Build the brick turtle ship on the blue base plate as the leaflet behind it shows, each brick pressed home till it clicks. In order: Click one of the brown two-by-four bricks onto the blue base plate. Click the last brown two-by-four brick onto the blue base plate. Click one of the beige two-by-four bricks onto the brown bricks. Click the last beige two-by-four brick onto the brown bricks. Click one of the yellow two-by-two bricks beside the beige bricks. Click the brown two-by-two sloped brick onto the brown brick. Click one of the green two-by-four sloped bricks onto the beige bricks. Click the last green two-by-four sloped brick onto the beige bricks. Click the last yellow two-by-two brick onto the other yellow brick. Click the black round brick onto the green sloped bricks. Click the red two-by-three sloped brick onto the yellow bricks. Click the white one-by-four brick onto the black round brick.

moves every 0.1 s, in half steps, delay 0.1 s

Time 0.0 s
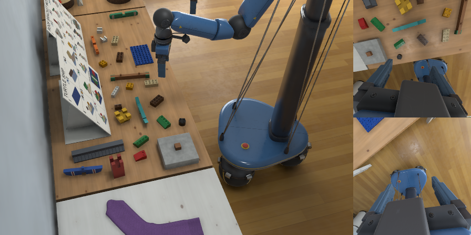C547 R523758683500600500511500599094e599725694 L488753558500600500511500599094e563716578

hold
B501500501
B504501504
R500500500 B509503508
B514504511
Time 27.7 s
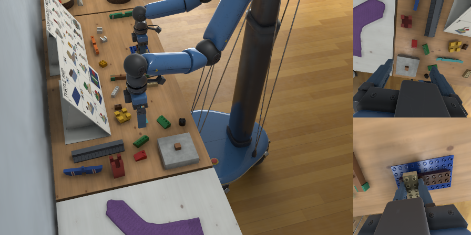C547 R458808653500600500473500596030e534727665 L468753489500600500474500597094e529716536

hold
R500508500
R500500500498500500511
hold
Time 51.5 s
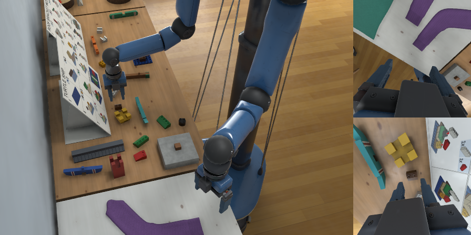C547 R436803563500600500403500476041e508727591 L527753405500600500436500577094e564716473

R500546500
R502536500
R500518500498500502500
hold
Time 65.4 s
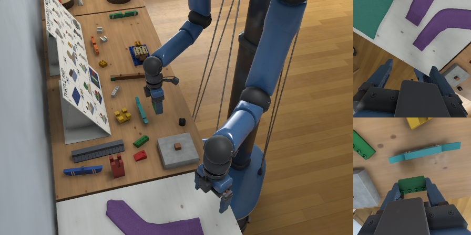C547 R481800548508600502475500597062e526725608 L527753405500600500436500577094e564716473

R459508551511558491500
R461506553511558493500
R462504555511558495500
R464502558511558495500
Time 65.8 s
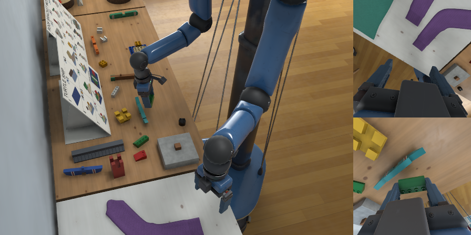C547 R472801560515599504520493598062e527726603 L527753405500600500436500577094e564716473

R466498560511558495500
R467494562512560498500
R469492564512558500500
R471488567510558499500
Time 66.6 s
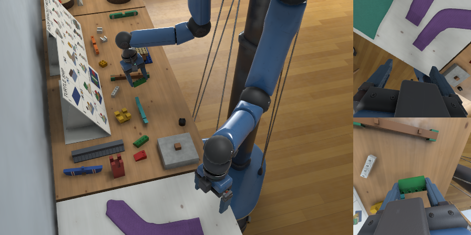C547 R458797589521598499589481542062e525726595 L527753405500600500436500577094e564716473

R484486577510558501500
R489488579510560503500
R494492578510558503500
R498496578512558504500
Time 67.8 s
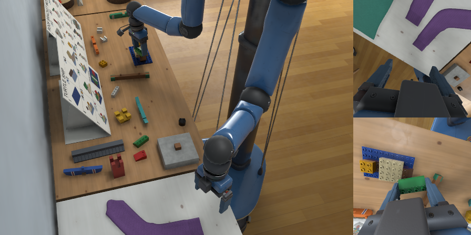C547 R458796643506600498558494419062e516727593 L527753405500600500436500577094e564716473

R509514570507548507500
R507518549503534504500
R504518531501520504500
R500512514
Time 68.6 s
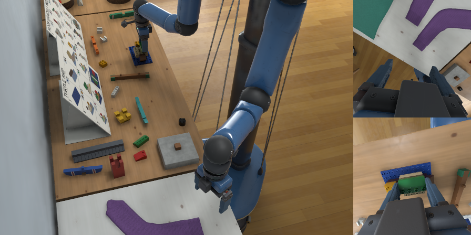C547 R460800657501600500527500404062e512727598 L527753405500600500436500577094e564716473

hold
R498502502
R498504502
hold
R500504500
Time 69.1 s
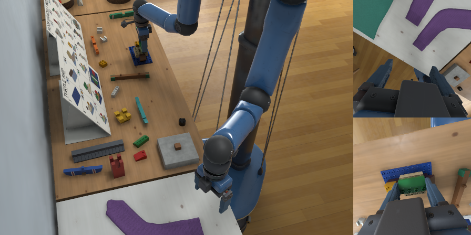C547 R460801657501600500527500404062e512727598 L527753405500600500436500577094e564716473

R500506500
R500506500
R500508500
R500512500
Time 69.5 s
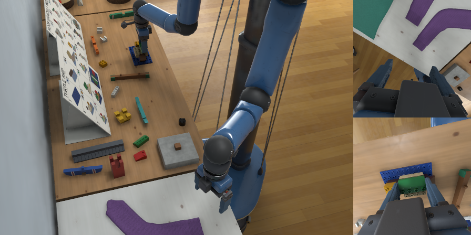C547 R460802657501600500527500404062e511727599 L527753405500600500436500577094e564716473

R500522500
R500530500
R500528500
hold
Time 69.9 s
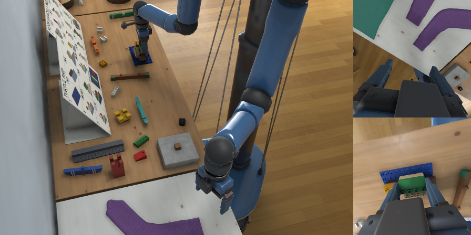C547 R460803657500600501527501404062e511726599 L528753405500600500436500577094e564716473

hold
R500512500
R500502500498500500511
R500500500
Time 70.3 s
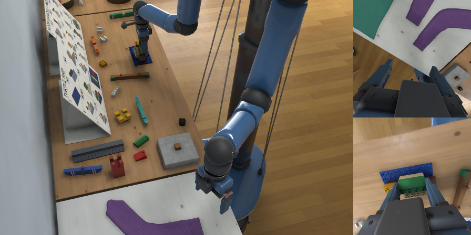C547 R460803657500600500527500404062e511727599 L527753405500600500436500577094e564716473

hold
R502498498
hold
hold
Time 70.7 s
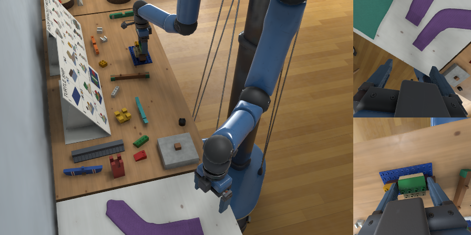C547 R460803657500600500527500404073e511727599 L527753406500600500436500577094e564716473

hold
hold
R500484500
R501468496500498500500
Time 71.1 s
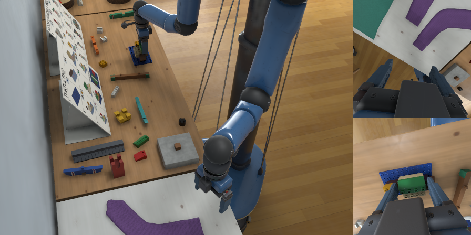C547 R460802657500600500527499404073e511727599 L527753405500600500436500577094e564716473

R499462478500490498500
R496464455499482494500
R491478430497470492500
R488494408495460491500
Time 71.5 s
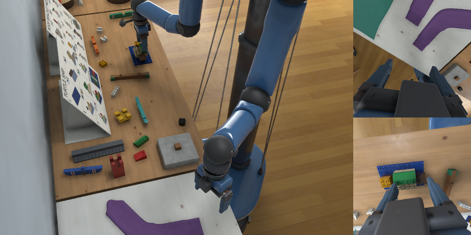C547 R459794650503600499537498407073e514727596 L527753405500600500436500577094e564716473

R487504399493458489500
R486508397493458489500
R488508395493456491500
R490508396493456493500
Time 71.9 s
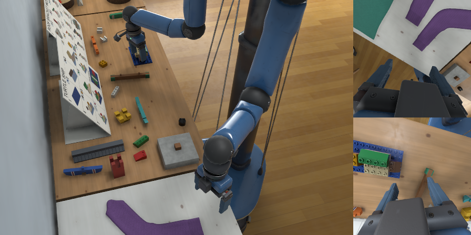C547 R456795628512599498565491424073e519727592 L527753405500600500436500577094e564716473

R494508394491456495500
R494506394490458497500
R496506395492458499500
R500506395494458499500
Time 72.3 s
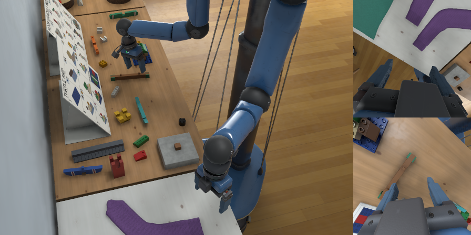C547 R455796604517599498586485451073e523727593 L527753405500600500436500577094e564716473

R502504395494460501500
R504502396496460501500
R506502396496460503500
R508502396495460505500
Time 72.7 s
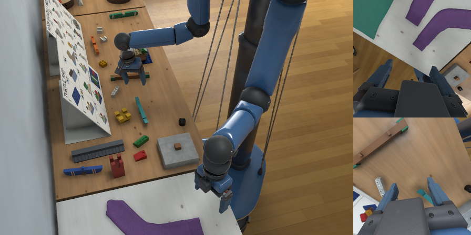C547 R456797581516599501597484480073e524726596 L527753405500600500436500577094e564716473

R510502394493460505500
R510502394494458503500
R510502394493458505500
R510500394493458505500
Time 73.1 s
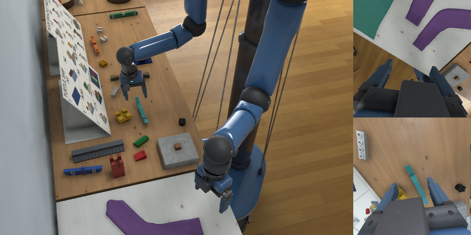C547 R458798558512599503598488513073e520727597 L527753405500600500436500577094e564716473

R512500395493458505500
R512500393493458507500
R514500393493456507500
R514498395495456507500
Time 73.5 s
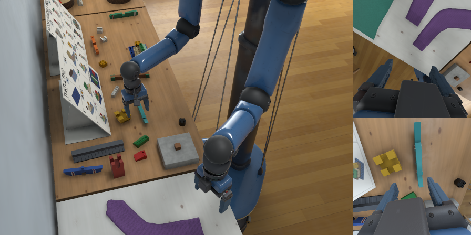C547 R461798535506600502589494544073e513727592 L527753405500600500436500577094e564716473

R513500401495460507500
R510502413495466505500
R506508438497476504500
R505510462497484504500
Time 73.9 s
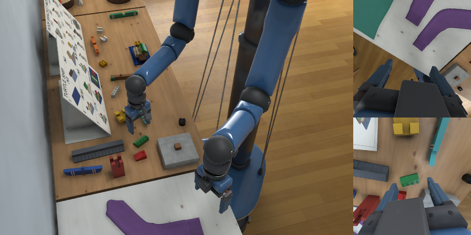C547 R464798515501600501573499568073e507726582 L527753405500600500436500577094e564716473

R502506482498492502500
R501502496
hold
hold
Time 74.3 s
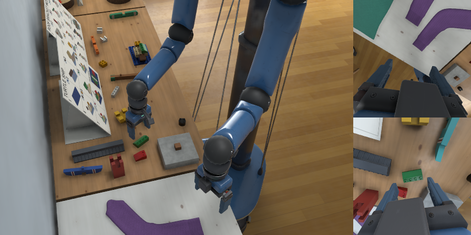C547 R465800511500600500570500572073e506725578 L527753405500600500436500577094e564716473

R500514500
R502532500
R502544500
R500550500
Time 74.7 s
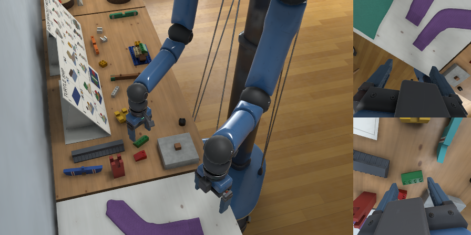C547 R465804511500600500570500572073e505725577 L527753405500600500436500577094e564716473

R500546502
R500536502
R500518500
hold
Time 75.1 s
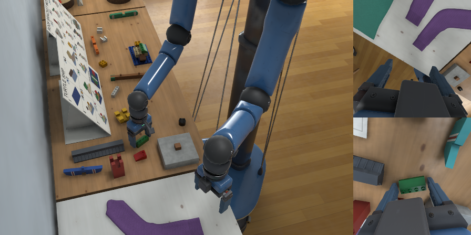C547 R465814511500600500570500572073e503724574 L527753405500600500436500577094e564716473

hold
R502500500500500500460
R500500500500500500460
R500500500500500500460
hold
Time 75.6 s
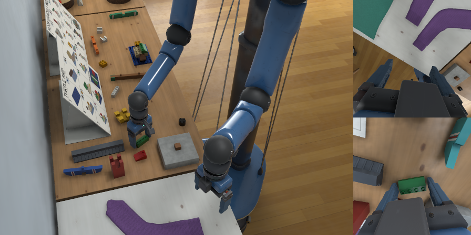C547 R465814511500600500570500572073e503724574 L527753405500600500436500577094e564716473

R500500502500500500460
R500500502500500500490
R500500500500500500490
R500500500500500500490
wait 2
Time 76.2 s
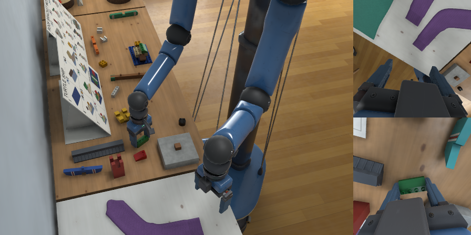C547 R465814511500600500570500571062e503724574 L527753405500600500436500577094e564716473

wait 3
R500484500
R500464502
R499444508500498500500
R497434520500496500500
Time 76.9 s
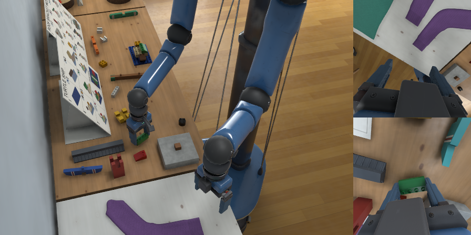C547 R465808512500600500570500572062e504724576 L527753405500600500436500577094e564716473

R491446551500488498500
R485464583501480496500
R482484601501476496500
R482498607501476496500
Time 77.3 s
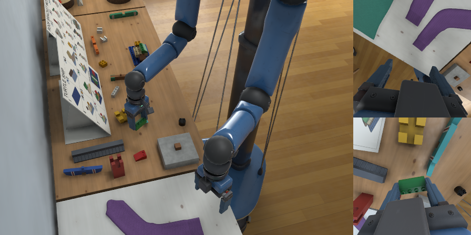C547 R462798525501600499561500579062e509726586 L527753405500600500436500577094e564716473

R482504607501476496500
R482504607501476496500
R482502607501476496500
R482500607501478496500
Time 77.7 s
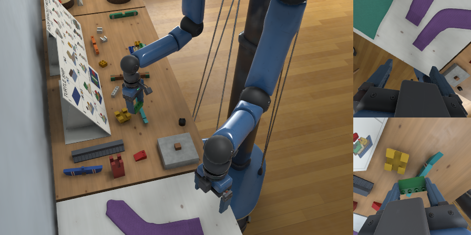C547 R458798549505600499546498589062e517727596 L527753405500600500436500577094e564716473

R482498607501478496500
R482498607498478498500
R482496607498480498500
R484494607501480496500
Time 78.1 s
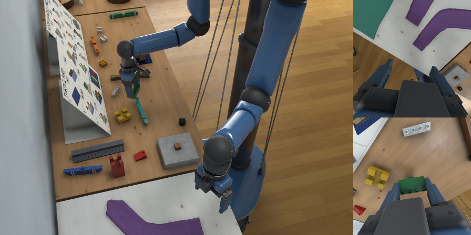C547 R454798572508600498530499595062e524726597 L527753405500600500436500577094e564716473

R484494607501480496500
R486492607500482498500
R490492608500480500500
R491492610500478502500
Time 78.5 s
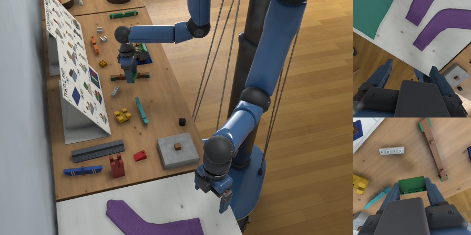C547 R451796595510599498516500599062e524726594 L527753405500600500436500577094e564716473

R495492610502478502500
R497494609502480502500
R499494609499478504500
R501492609499476506500
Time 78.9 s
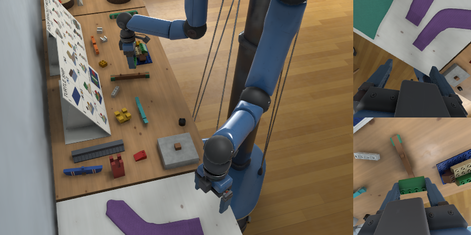C547 R450794619508600498500502600062e520727593 L527753405500600500436500577094e564716473

R505492610501476508500
R506494608503478508500
R505498600503480506500
R506502590501480504500
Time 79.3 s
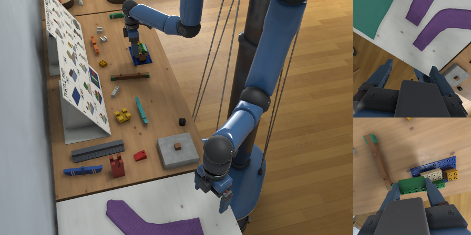C547 R451793643502600499482501598062e514727595 L527753405500600500436500577094e564716473

R503510565501486504500
R501514536502492502500
R500510516
hold
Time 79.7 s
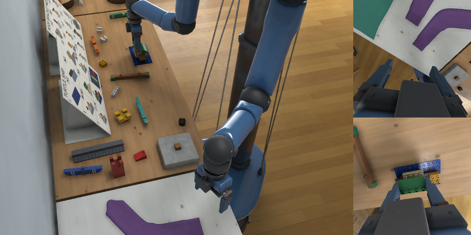C547 R452795655500600499473501596062e509726600 L527753406500600500436500577094e564716473

R500500500
hold
hold
hold
R500508502
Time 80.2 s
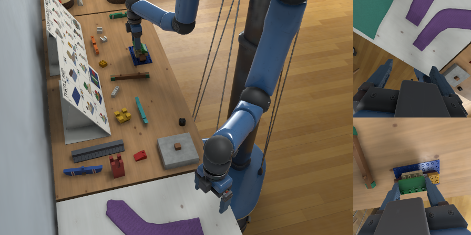C547 R452795655500600500473500596062e509726600 L527753405500600500436500577094e564716473

R500516502
R500518502
R500518500
R502514500
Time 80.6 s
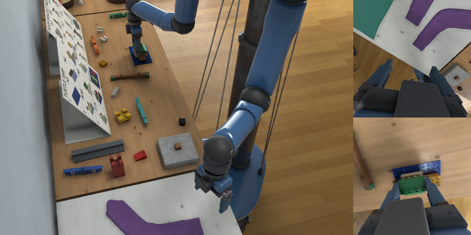C547 R452798655500600500473500596062e508726601 L527753405500600500436500577094e564716473

R504510503
R504508501
R500506500
R500506500
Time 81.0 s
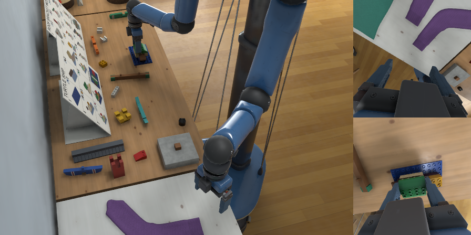C547 R452801655500600500473500596062e508726601 L527753405500600500436500577094e564716473

R500506500
R500508500
R500514500
R500522500
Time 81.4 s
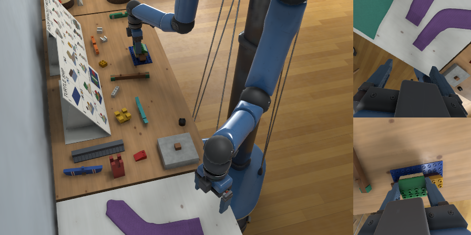C547 R452802655500600500473500596062e508726601 L527753405500600500436500577094e564716473

R500530500
R500528500
hold
hold
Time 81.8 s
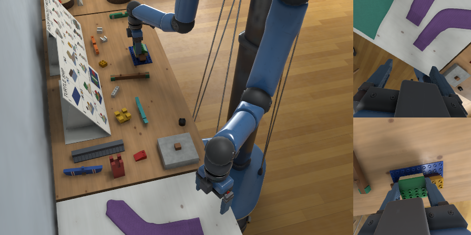C547 R452803655500600500473500596062e507726602 L528754405500600500436500577094e564716473

R500512500
R500502500500500500511
R500500500
hold
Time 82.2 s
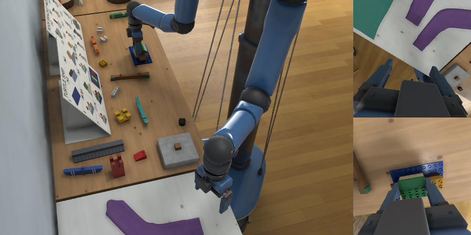C547 R452803655500600500473500596062e508726601 L527753406500600500436500577094e564716473

hold
hold
R500498500
hold
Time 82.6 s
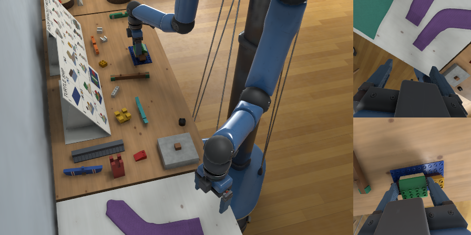C547 R452803655500600500473500596073e508726601 L527753405500600500436500577094e564716473

hold
R500486500
R498470498
R487460494500494500500
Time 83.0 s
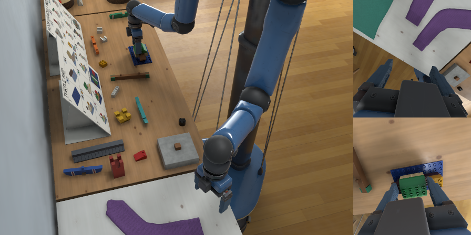C547 R452800655500600500473500596073e508726601 L527753406500600500436500577094e564716473

R471458488500488500469
R444472478500478500500
R423492470500470500500
R414504466498468500500
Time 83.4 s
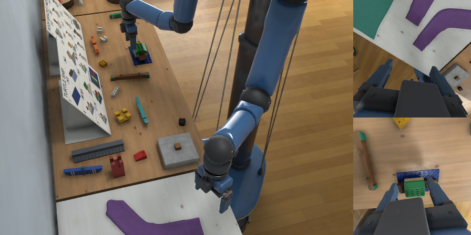C547 R443793651500600501461499592071e506726602 L527753405500600500436500577094e564716473

R412510466498468500500
R412514466500466502500
R414514464500468502500
R424510468500470500500
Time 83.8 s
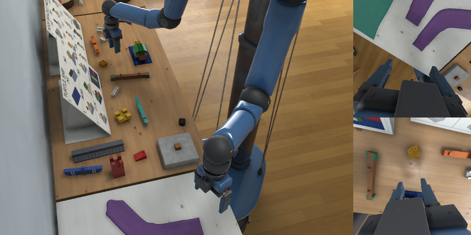C547 R423796644500600500439500579042e494724606 L527753406500600500436500577094e564716473

R433508473500474500500
R452512481498482502500
R473514490498490502500
R488510496
